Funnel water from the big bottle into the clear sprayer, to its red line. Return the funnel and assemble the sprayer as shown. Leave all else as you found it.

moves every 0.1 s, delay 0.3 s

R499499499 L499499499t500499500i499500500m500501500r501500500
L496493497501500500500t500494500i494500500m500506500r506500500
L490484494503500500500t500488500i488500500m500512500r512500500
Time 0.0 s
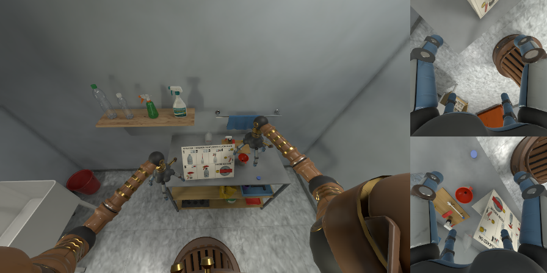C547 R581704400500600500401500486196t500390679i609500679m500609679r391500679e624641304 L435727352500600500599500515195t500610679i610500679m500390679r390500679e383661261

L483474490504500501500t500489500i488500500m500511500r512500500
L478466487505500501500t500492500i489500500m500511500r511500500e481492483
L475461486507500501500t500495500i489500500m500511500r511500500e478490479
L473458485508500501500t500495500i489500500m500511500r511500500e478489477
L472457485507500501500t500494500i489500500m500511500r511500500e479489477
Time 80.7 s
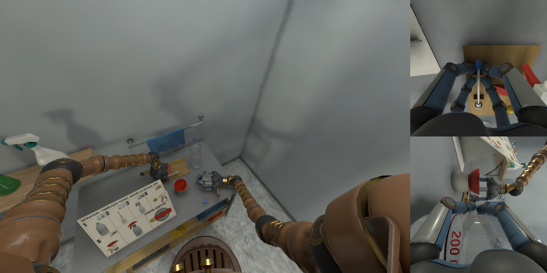C547 R488740362400501504503429571012t500479676i509498675m498510676r473501675e569677276 L417754372500600500407500537020t500520680i520500680m500480680r480500679e371615308

Lt500494496i492499495m501508495r508501495
Li494498497r506502497
Lm503506496r506503497
L500498499i495497497r506504497
L499498497
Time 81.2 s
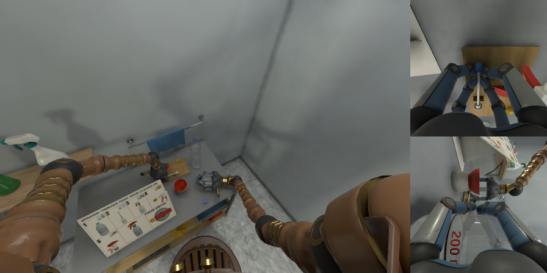C547 R488740362400501504503429571012t500479676i509498675m498510676r473501675e569677275 L417755372500600500407500537011t500516676i514502675m498485675r485498675e372615308

L498499494
L496499490
L494499487i495496497m504507497r506505497
L494499486
L495498487e492505489
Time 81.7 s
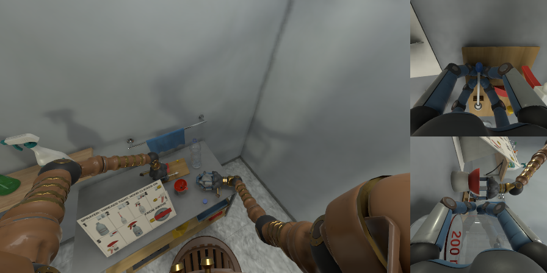C547 R488740362400501504503429571012t500479676i509498675m498510676r473501675e569677275 L416755371500600500407500537012t500516676i514502675m498485675r485498675e371615307

L496498490e494509488
L497499493t500494496i494495497m505506496r506506496e496509490
Le499506496
Lt500495497i496496498m504505497r505504497
Lt500499499i499499499m501502499r501502499
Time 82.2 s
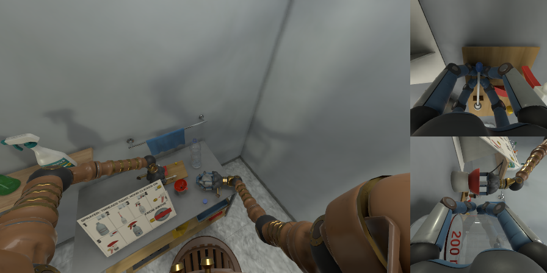C547 R488740362400501504503429571012t500479676i509498675m498510676r473501675e569677276 L413755365500600500407500537011t500516676i515502675m498485676r485499675e366616301

Lt500501500i501500500m500499500r499500500
Lt500501500i501500500r499500500
Lt500502500i502499500m500498500r498500500
Lt500502500i502499500m500498500r498501500
Lt500507501i507499501m501493501r493501501
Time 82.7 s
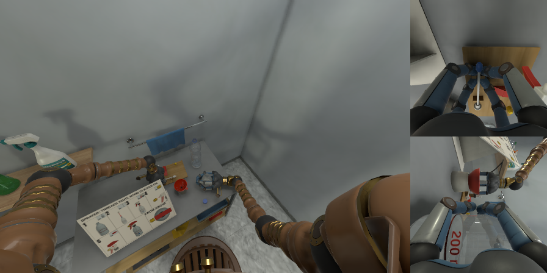C547 R488739362400501504503429571012t500479676i509498675m498510676r473501675e569677275 L413754364500600500407500537014t500517676i516502675m498484676r484498675e365617300

Lt500508501i509499502m501491502r491501502
Lt500507502i509499503m501492503r492501503
Li506499502m501494502r494501502
Lt500502501
Li502499501r498500501
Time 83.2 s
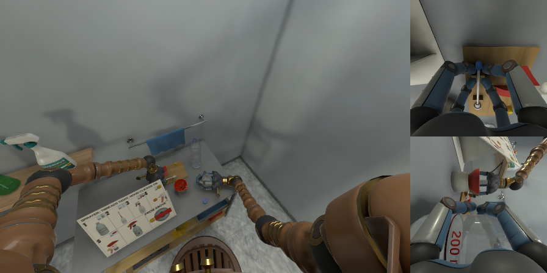C547 R488739362400501504503429571012t500479676i509498675m498510676r473501675e569677276 L413754364500600500407500537030t500525677i523501677m499476677r476499677e365617300

L500498499
L500493499m500499500
L501489499
L501491499
hold
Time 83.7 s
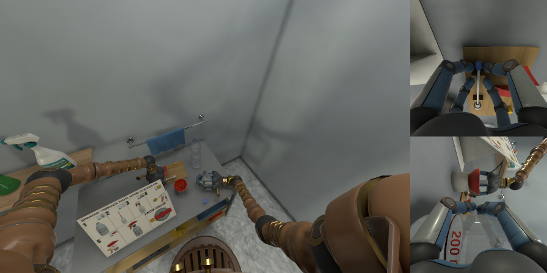C547 R488739362400501504503429571012t500479676i509498675m498510676r473501675e569677275 L413754364500600500407500537037t500528679i528500679m500472678r471500679e365617300

hold
hold
hold
R501491498t500504498i491502495m502490494r506499498 L501489499500499500500t500503500i503500500m500497500r497500500
R501483499501499501500t500510495i483502489m502481488r514499493 L501479500499496501500t500509500i509500500m500492500r492500500
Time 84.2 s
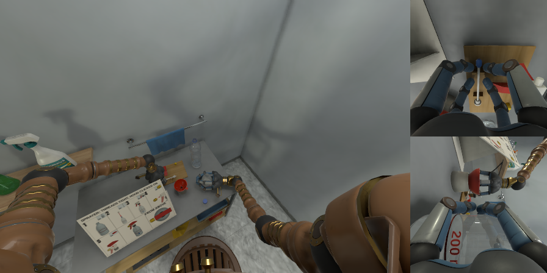C547 R488739362400501504503429571012t500479676i509498675m498510676r473501675e569677276 L413751364500600500407500537037t500528679i528500679m500471678r471500679e363615299

R506480501501496501500t500513493i479503485m503478485r519499490 L505478502499486502500m500492500r492500500
R511481502500493501500 L510484503499475504500
R517486505500490501500r512499495 L516490506499467505500e514506511
R522492508500488500500i482504488 L520494509499462505500e520510514
R524494510500487500500 L521496510500460505500e522514513
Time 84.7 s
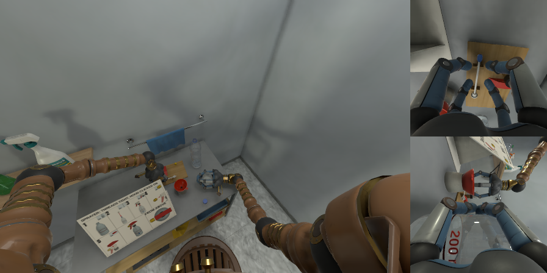C547 R489733362400500500500429570005t500482674i505496673m496506673r480501671e569677274 L414744365498600499402498522052t500536679i536500679m500465678r465500679e362612300

R523494509501487500500 L521497509501459505500e522516511
R519493506501489500500 L520498508502459505500e521517508
R515492504500491500500 L519498507503459505500e521517507
R511493503500493499500 L518498506504459505500e520516506
R509495503501495499500 L516499506504459505500e519515505
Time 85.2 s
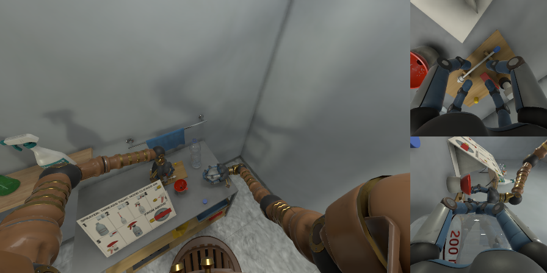C547 R500730366402499479486429569004t500482674i505496673m496506673r480502671e577669294 L424741369491599494414489449055t500537679i537500679m500463679r463500679e370618304

R505497500 L516500505505459504500e518516503
L515499506506459504500e517515501
R500498498 L513499505506459504500e516515499
L512499503506459503500e515516498
L512499503506459503500e514516497
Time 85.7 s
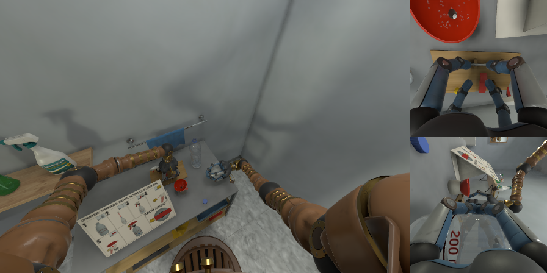C547 R505728367405499470480429567004t500482674i505496673m496506673r480502671e577662307 L433741374488599493478490403055t500537679i537500679m500463679r463500679e379627306

L511500503506459503500e514516496
L511500502506460502500e513515495
L510500501507461502500e513514495
L508500500506465502500e512513495
L507500500504471502500e512512497
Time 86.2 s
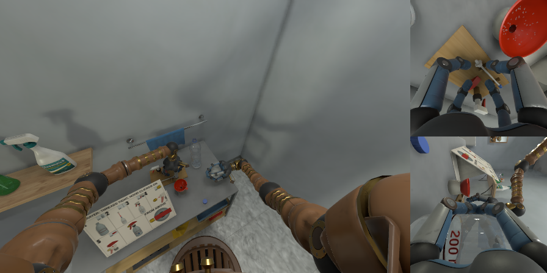C547 R505727367405499470479429567004t500482674i505496673m496506673r480502671e577662307 L440741376487599493555501416055t500537679i537500679m500463679r463500679e387635304

L505500500503479502500e510509499
L504500500503485501500e507505500
L502500499502492500500
hold
hold
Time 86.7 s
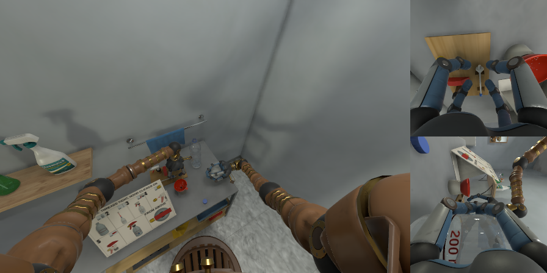C547 R505727367405499470479429567004t500482674i505496673m496506673r480502671e577662307 L444741377488599494591509459055t500537679i537500679m500463679r463500679e392642301

hold
hold
hold
R501498499
hold
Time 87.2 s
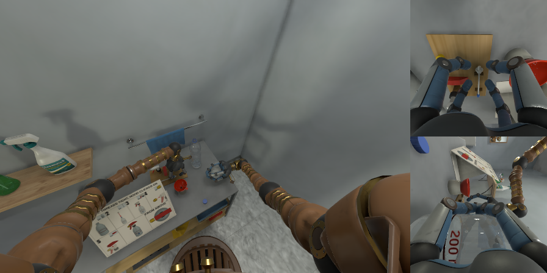C547 R505728367405499470479429567004t500482674i505496673m496506673r480502671e577662307 L444741377488599494592509463055t500537679i537500679m500463679r463500679e392643301

hold
hold
L501502499
L502507499500501500500
L503510498501502499500
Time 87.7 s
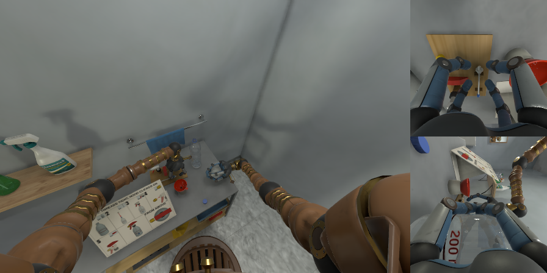C547 R505727368405499470479429567004t500482674i505496673m496506673r480502671e577662307 L444741377488599494592509463055t500537679i537500679m500463679r463500679e392643301

L503512498
L501513498
L499514498
L498513498
L498510498
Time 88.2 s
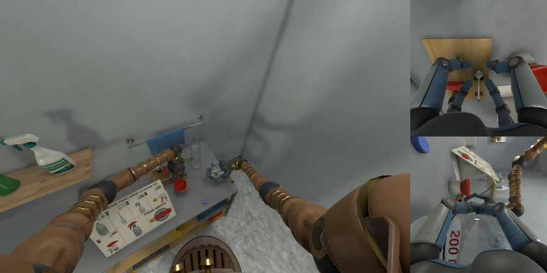C547 R505727368405499470479429567004t500482674i505496673m496506673r480502671e577662307 L445747377489599495592509461055t500537679i537500679m500463679r463500679e394645300

L499507499
L499505499
hold
hold
L500499498500501500500t500498500i497500500m500502500r503500500
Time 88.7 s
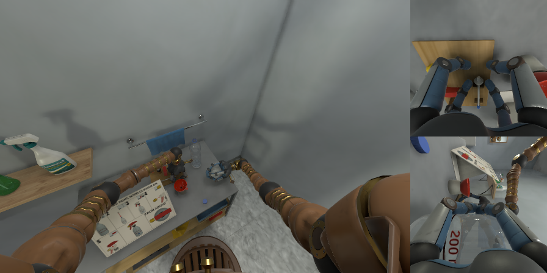C547 R505728368405499470479429567004t500482674i505496673m496506673r480502671e577662307 L445753377489599495592509461055t500537679i537500679m500463679r463500679e397647299

Lt500492500i491500500m500508500r505500500
Lt500490500i495500500m500510500r505500500
Lt500495500i494500500m500505500r505500500
Lt500496500i495500500m500504500r505500500
Lt500499499i498500499m500501499r502500499
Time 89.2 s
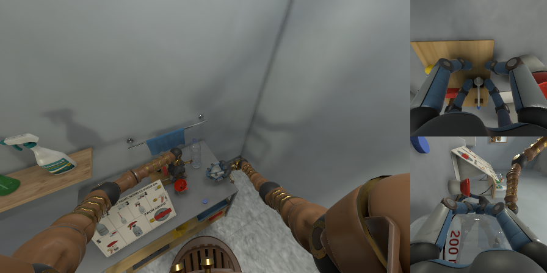C547 R505728368405499470479429567004t500482674i505496673m496506673r480502671e577662307 L445753377489599495591509460046t500532679i533500679m500467679r466500679e397647299

Lt500496498i495500497m500506497r505500497
Lt500494497i492500495m500510495r509500495
hold
Li495500498
hold
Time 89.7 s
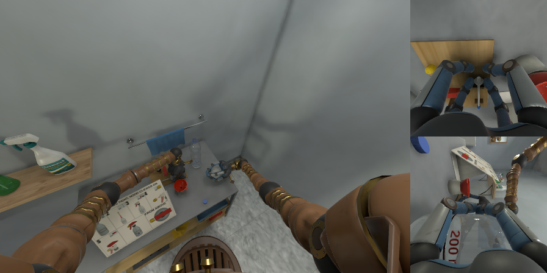C547 R505728368405499470479429567004t500482674i505496673m496506673r480502671e577662307 L445753377489599495591509460035t500526678i527500678m500472678r471500678e397647299

hold
hold
hold
hold
hold
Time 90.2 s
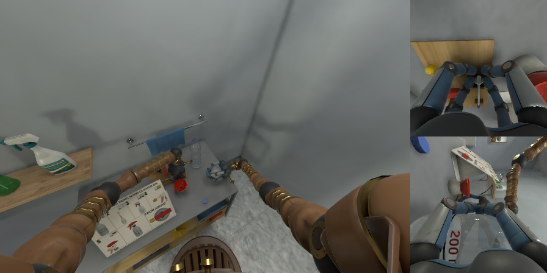C547 R505728368405499470479429567004t500482674i505496673m496506673r480502671e577662307 L445753377489599495591509460026t500521676i520500674m503476676r474503676e397647299

hold
hold
hold
hold
hold
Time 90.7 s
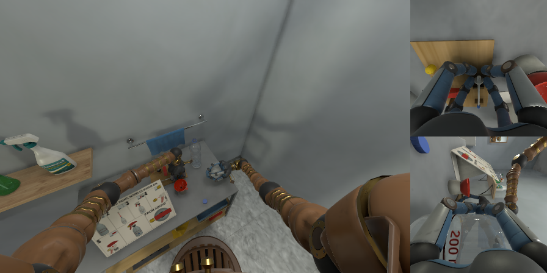C547 R505728368405499470479429567004t500482674i505496673m496506673r480502671e577662307 L445753377489599495591509460026t500521676i520500674m503476676r474503676e397647299

hold
L500488499e496494504
L500476499e491492503
L500470499502500498500m497505498e486493498
L502468497503500494500e482496492
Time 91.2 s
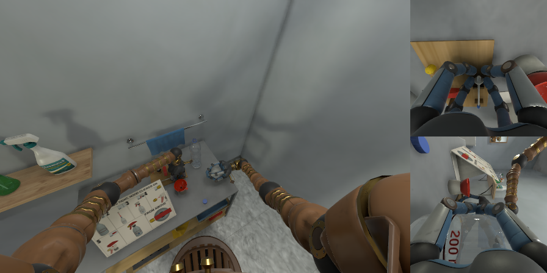C547 R505728368405499470479429567004t500482674i505496673m496506673r480502671e577662307 L445753377489599495591509460026t500521676i520500674m503476676r475503676e397647299

L505463495504499491500e478499485
L510460494506499487500e477502479
L516459493507499485500e480505475
L520460493507499484500e485508474
L523463494508500483500e490510475
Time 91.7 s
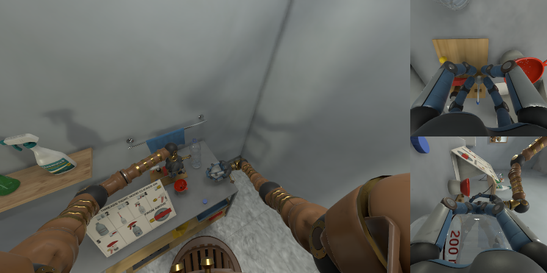C547 R505727367405499470480429567004t500482674i505496673m496506673r480502671e577662307 L447735376499600502592502461025t500521676i520500674m503477676r474503676e386644294

L525464496508500483500e494511475
L527464496508500483500e499512477
L527465497508500483500e501512478
L528466498508500482500e504513480
L529467499507500482500
